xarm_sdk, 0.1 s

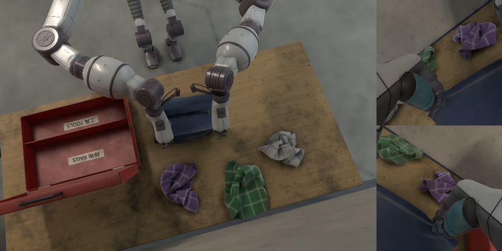R 949 -136 873, 0 -1 -100, 99 -11 0, 0, tips 22 48 154, 29 65 156, 6 61 154. L 972 76 875, 1 0 -100, -99 13 -1, 0, tips 23 -50 154, 30 -69 155, 7 -62 155. Base. Camera 1272 -104 2020, -29 6 -96, 30 95 -4
right.set_servo_cartesian([948.9, -136.1, 873.4, 179.8, 0.4, 83.5])
right.set_gripper_position(0)
right.move_thumb(22.3, 48.4, 154.3)
right.move_index(29.4, 65.1, 155.6)
right.move_middle(6.2, 61.1, 153.7)
left.set_servo_cartesian([971.8, 75.7, 875.3, -179.6, 0.2, -97.3])
left.set_gripper_position(0)
left.move_thumb(23.2, -50.5, 154.2)
left.move_index(30.3, -68.6, 155.4)
left.move_middle(6.7, -61.6, 154.9)
base.move(0.0, 0.0, 0.0)

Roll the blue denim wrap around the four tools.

right.set_servo_cartesian([934.5, -135.0, 892.2, 178.9, 0.4, 83.8])
right.move_thumb(25.0, 84.3, 138.2)
right.move_index(28.5, 40.4, 144.7)
right.move_middle(6.7, 52.2, 148.4)
left.set_servo_cartesian([957.5, 76.7, 893.9, -178.8, 0.0, -97.4])
left.set_gripper_position(1)
left.move_thumb(25.8, -85.3, 138.7)
left.move_index(29.0, -44.4, 144.8)
left.move_middle(6.5, -50.1, 148.4)
base.move(-0.1, 0.0, 0.0)
